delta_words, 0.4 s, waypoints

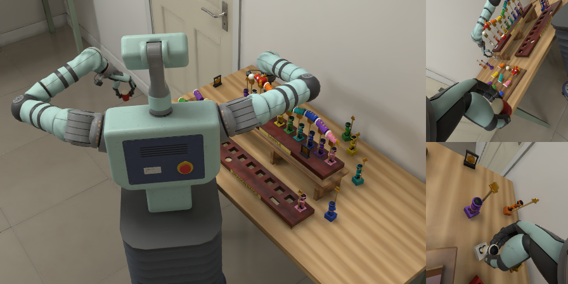R 201 1304 1720, 2 94 -35, 17 34 92, 17, tips 13 23 104, 20 52 104, 5 54 105. L -355 1180 1591, -1 100 1, -93 0 -37, 27, tips 13 -20 104, 20 -59 105, 5 -59 105. Base. Camera 1381, -1 67 74, 100 2 0

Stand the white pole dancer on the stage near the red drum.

R up 7 tipaway 0 close 17t501509498i499497500m500495499 L right 112 down 32 near 53 cw 8 close 15t500490498i500504499m500505499 B500500500
